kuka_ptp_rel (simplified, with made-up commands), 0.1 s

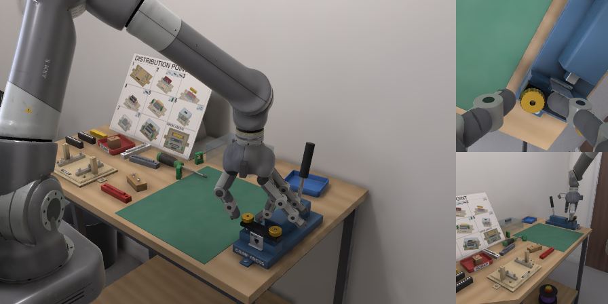R joints -32 24 -61 118 9 62 1, 481 -157 89, 0 0 -100, 48 -87 0, 34, tips 0 -30 176, 30 120 161, 0 27 178, -30 123 159. Torso joints 663. Camera -176 -710 637, 66 62 -42, 68 -73 0

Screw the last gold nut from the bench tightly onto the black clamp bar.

PTP_REL {A1 2.43, A2 -1.35, A3 3.42, A4 0.05, A5 -2.07, A6 -0.87, A7 -9.92}
GRIP(33.8)
